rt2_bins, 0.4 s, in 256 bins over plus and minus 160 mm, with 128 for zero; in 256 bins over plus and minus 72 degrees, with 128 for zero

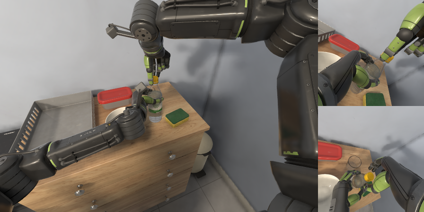R 539 -188 216, 1 0 -100, 82 -58 1, 48, tips 15 15 125, 24 78 126, 6 79 125, -10 40 66, -22 40 59. L 540 -188 131, 39 -86 -33, -91 -41 -1, 54, tips 17 -10 124, 25 -77 125, 8 -81 125, -10 -43 56, -22 -42 50. Camera 100 -33 460, 72 -29 -64, -37 -93 0

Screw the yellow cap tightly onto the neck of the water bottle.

0 128 127 128 128 128 128 174 128 133 128 128 121 128 128 123 128 128 128 128 128 128 128 128 128 128 128 128 128 152 128 128 128 128 128 128 128 128 128 128 128 128 128 128 128
